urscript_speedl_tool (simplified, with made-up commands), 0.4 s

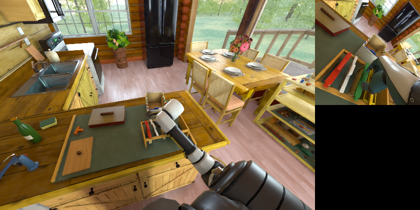R 30 549 484, 0 100 0, -23 0 97, 19, tips 15 23 124, 15 70 125, 6 44 67, -10 40 59, -21 40 54. Base. Head -36 40. Camera 1518, 0 65 76, 100 0 0

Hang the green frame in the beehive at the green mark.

speedl(in_tool([-0.014, 0.015, -0.172, 0.00, 0.00, -0.07]), a=5)
rq_move(243)
set_thumb([0.000, 0.000, 0.000])
set_index([0.000, 0.000, 0.000])
set_middle([0.000, 0.000, -0.008])
set_ring([0.000, 0.002, -0.003])
set_little([-0.001, 0.003, -0.005])
set_base([0.000, 0.000, 0.000])
set_head([0.00, 0.00])
